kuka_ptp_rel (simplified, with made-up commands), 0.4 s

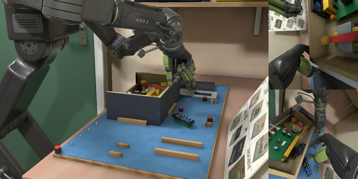R joints 82 46 -95 91 107 -48 -40, 502 -139 136, 0 0 -100, 26 96 0, 24, tips 15 28 124, 24 66 126, 7 66 125, -10 40 66, -21 39 60. L joints 36 13 -43 95 16 -78 -25, 547 65 78, 35 41 -84, -53 83 18, 60, tips 15 -9 124, 23 -85 125, 6 -84 125, -10 -40 66, -21 -39 60. Torso joints 444. Base. Camera 532 -1081 390, -16 94 -29, 99 16 -1

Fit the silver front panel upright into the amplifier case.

R: PTP_REL {A1 0.00, A2 0.03, A3 -0.02, A4 0.07, A5 -0.04, A6 0.04, A7 0.03}
R: GRIP(24.0)
L: PTP_REL {A1 7.29, A2 -1.79, A3 2.16, A4 -15.04, A5 16.39, A6 -3.94, A7 -13.82}
L: GRIP(60.6)
